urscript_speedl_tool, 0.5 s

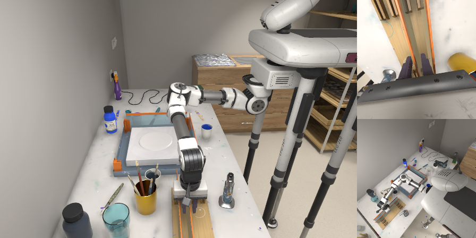R 45 687 559, 1 100 0, -100 1 -5, 24. Base. Camera 797, 1 50 87, 100 -1 0

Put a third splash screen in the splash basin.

speedl(in_tool([0.000, 0.000, 0.001, 0.00, 0.00, 0.00]), a=5)
rq_move(255)
set_base([0.000, 0.000, 0.000])
